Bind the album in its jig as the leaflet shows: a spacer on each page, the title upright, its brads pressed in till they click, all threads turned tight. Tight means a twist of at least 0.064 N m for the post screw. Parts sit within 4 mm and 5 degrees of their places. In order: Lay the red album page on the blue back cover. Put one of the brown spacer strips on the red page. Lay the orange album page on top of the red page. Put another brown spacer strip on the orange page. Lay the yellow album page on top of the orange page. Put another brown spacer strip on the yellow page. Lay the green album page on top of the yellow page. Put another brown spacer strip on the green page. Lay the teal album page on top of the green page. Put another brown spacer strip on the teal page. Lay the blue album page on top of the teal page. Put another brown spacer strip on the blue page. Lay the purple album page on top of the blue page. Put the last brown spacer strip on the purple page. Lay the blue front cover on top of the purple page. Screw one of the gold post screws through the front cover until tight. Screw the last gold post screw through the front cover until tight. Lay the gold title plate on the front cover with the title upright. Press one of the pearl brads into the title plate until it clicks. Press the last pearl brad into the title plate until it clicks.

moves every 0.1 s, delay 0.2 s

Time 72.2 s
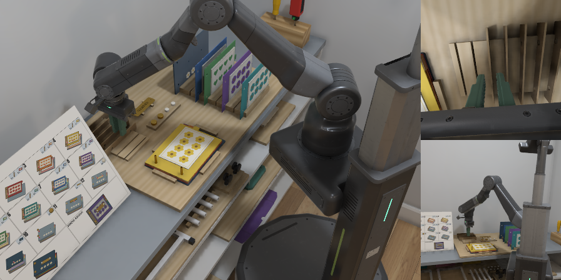C544 R432775546500600500415500552017e502657532

R501509500
R501504500
hold
hold
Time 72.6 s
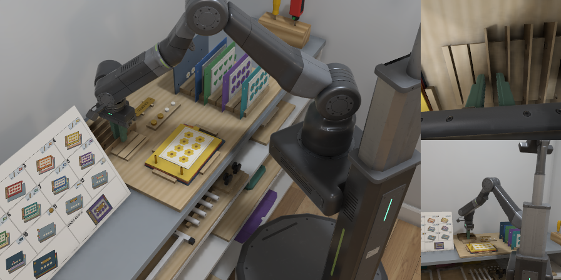C544 R432780546500600500415500552017e500659532

R502499499500500500483
hold
R501499500
hold
hold
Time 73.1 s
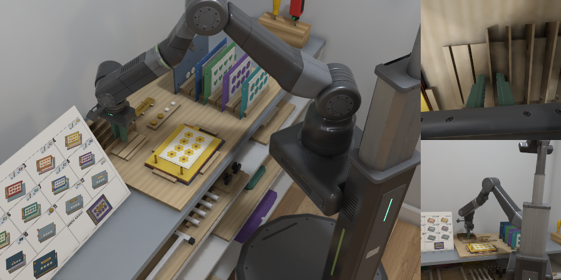C544 R433780546500600500415500552017e500659531

hold
hold
hold
R502490500500501500500
R504480499499503500500
